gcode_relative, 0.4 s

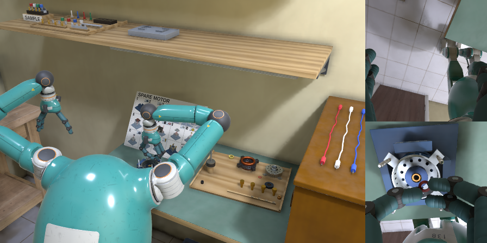R 383 -83 960, 1 -3 -100, -28 -96 2, 4, tips 0 -13 128, 12 10 130, -12 6 129. L 320 342 1095, 0 0 -100, 0 -100 0, 126, tips 0 75 145, 12 -74 147, -12 -74 147. Camera -834 -500 1815, 86 20 -46, 22 -98 0

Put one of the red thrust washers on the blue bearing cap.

T1 G91 G1 X-4.2 Y11.5 Z-31.9 A0.0 B0.0 C0.0 S0.0
